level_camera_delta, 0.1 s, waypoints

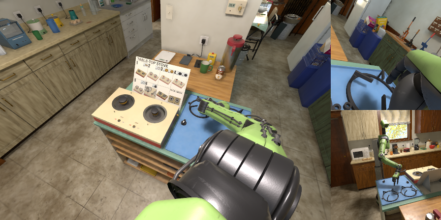R 357 679 555, 32 93 17, 87 -36 34, 49, tips 15 2 125, 15 88 126, 7 44 74, -10 41 66. Base. Head -45 50. Camera 1632, 0 77 64, 100 0 0

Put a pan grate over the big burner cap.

R536505494500489495502t500501499i500503500m499500501r500500500 B500500500
